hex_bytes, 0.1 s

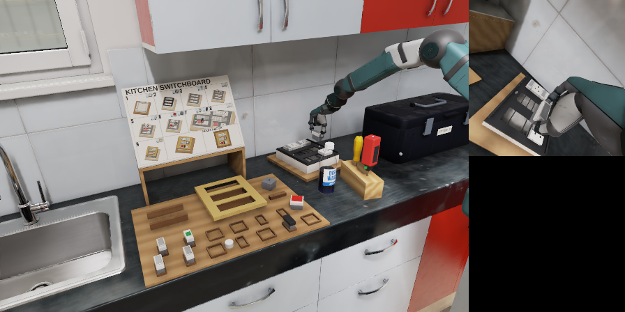R 323 476 1220, -1 100 2, -44 -2 90, 26, tips 16 18 125, 16 74 125, 6 45 64. Base. Camera 652, -2 42 91, 100 6 0

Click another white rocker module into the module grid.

8528E384F7E68007F8E2F800800800800800800800800800800800800
